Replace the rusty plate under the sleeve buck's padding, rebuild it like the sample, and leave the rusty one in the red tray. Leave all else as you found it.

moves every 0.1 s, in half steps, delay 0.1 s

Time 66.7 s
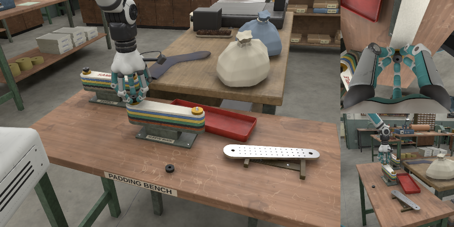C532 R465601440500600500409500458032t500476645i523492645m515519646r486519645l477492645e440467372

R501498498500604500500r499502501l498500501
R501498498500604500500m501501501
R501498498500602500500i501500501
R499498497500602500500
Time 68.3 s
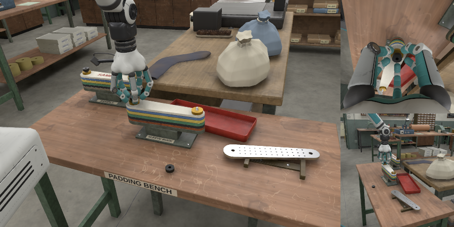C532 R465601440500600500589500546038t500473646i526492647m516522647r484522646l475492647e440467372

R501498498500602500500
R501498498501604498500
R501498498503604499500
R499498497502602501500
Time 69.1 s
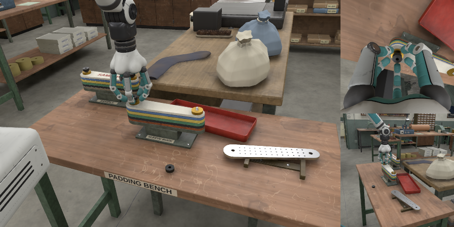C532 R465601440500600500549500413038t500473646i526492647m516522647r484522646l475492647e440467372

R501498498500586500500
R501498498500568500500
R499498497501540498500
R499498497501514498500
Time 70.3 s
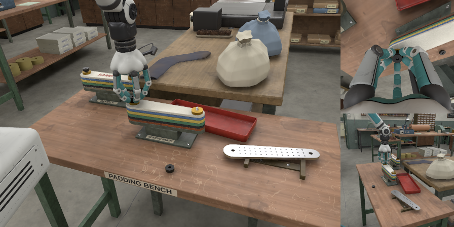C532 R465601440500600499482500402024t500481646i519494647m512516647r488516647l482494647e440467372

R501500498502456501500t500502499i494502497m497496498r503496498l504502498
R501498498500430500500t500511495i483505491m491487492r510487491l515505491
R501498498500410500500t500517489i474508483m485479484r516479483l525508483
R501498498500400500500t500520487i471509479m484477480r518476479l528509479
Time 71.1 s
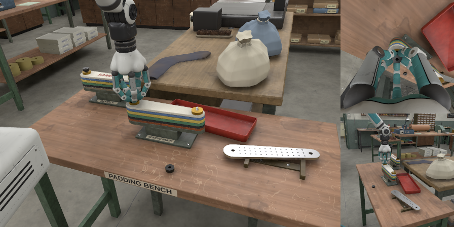C532 R465601440500600500583500445018t500484645i515494646m510513646r488514646l483495646e440467372

R501496498500396500500
R501496498500398500500
R501496498500398500500
R501496498500396500500
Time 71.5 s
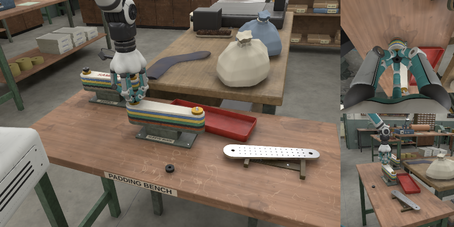C532 R465601440500600500598500518018t500484645i515494646m510513646r488514646l484495646e440467372

R501496498500396500500
R501496498500398500500r519479481l528507481
R503496499500398500500
R503496499500396500500
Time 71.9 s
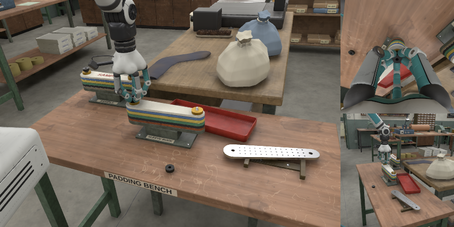C532 R465601440500600500558500582018t500484645i515494646m510513646r489514646l484495646e440467372

R503496499500396500500
R503496499500396500500
R503496499500396500500
R501496498500398500500i474511481r519479481l527506481
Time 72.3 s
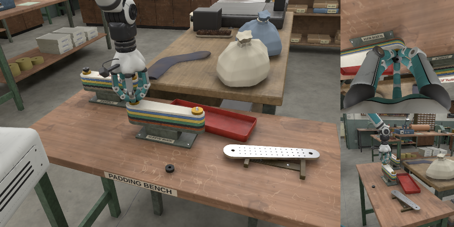C532 R465601440500600500484500599018t500484645i515494646m510513646r489514646l484495646e440467372

R501496498500398500500
R500496500500396500500
R500496500501396498500
R500496500501396498500
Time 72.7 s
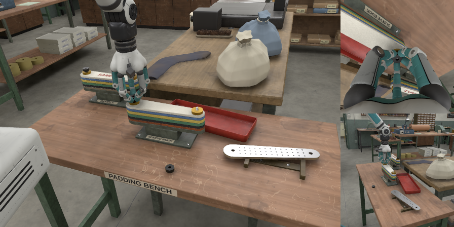C532 R465601440500600499420500560018t500484645i516494646m510513646r489514646l484495646e440467372

R500496500500396500500
R500496500500398500500
R501496498500398500500
R501496498500396500500
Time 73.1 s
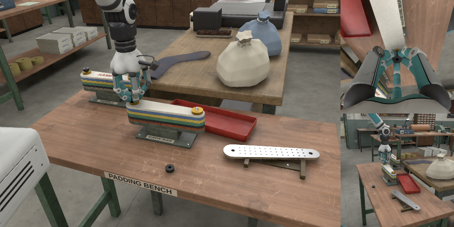C532 R465601440500600500401500487018t500484645i516494646m510513646r489514646l484495646e440467372

R500496500500396500500
R501496498500402500500i474512481r520480481
R501496498500420500500
R501496498500444500500
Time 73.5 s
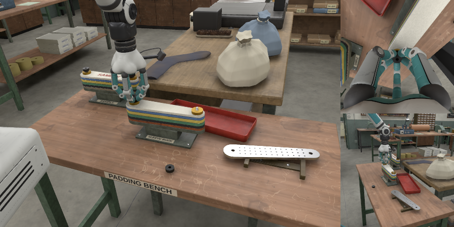C532 R465601440501600500435500424018t500484645i516495646m510514646r489514646l484495646e440467372

R499496497502470501500
hold
hold
hold
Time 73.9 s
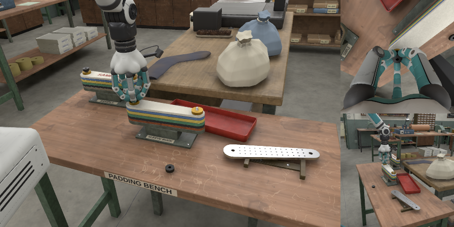C532 R465601440500600500451500413018t500484645i516495646m510514646r489514646l484495646e440467371

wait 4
Rt499512493i482508488m489485489r514485488l519504489
Rt500503499i495502498m497496498r503496498l505501498
R499496497500502500500t500499500i501500500m500501500r500501500l499500500
hold
R499498497500504500500t500500499i500500499m500500499r500501499l500500499
R499498497500508500500t500500499i500500499m500500499l500500499
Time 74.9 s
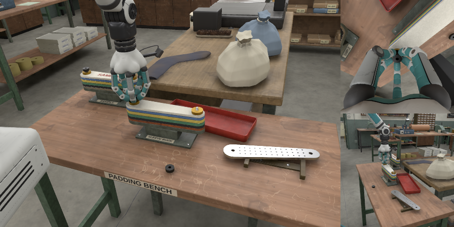C532 R465601440500600500450500413022t500481646i518494647m511515647r488516646l482494647e439467371

R499498497500526500500t500497499i503499499m502503499r498503499l497499499
R499496497500550500500t500492500i508498499m505507500r496506500l492497500
R499496497500574500500t500491501i509498500r496505501
R501498498500592500500t500495501i506499500l495498501
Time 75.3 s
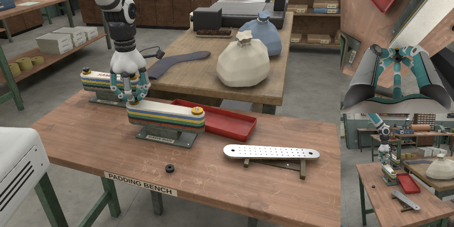C532 R465600440500600500433500425028t500478645i521493646m513517645r487518645l479493646e439466371

R501500498500602500500i502500501m501502501
R501500498500604500500
R501498498502604501500
R501498498502602501500
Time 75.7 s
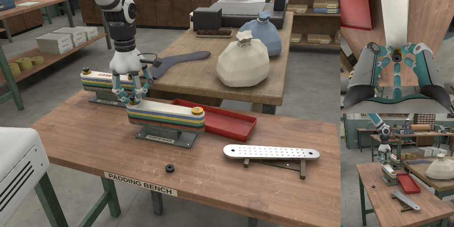C532 R465600440500600500401500488038t500473646i526492647m516522647r484521646l474491646e439467371

R502498496500602500500
R501498498500604500500
R501498498500604500500
R501498498500602500500
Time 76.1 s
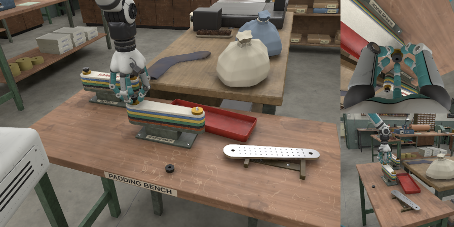C532 R465600440500600500421500561038t500473646i526492647m516522647r484521646l474491646e439466371

R501498498500602500500
R499498497500604500500
R499498497500604500500
R501498498500602500500
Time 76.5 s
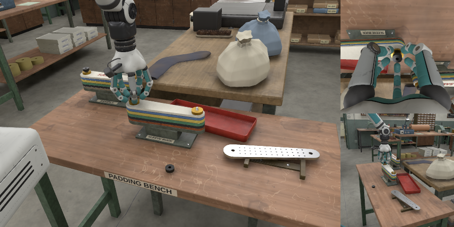C532 R465600440500600500486500599038t500473646i526492647m516522647r484521646l474491646e439467371

R501498498502602501500
R501498498502604501500
R501498498500604500500
R501498498500604500500
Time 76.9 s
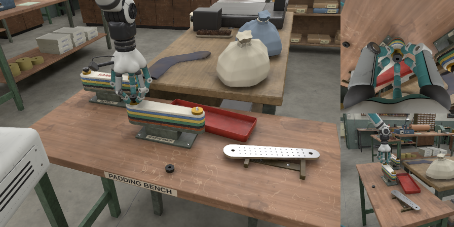C532 R465600440500600500550500586038t500473646i526492647m516522647r484521646l474491646e439466371

R501500498500602500500
R501498498500602500500
R499498497500604500500
R499498497501604498500
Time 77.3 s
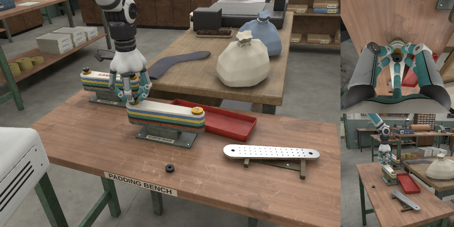C532 R465600440500600500596500527038t500473646i526492647m516522647r484521646l474491646e440467371

R501498498501602498500
R501498498502602501500
R501498498502604501500
R501498498500604500500
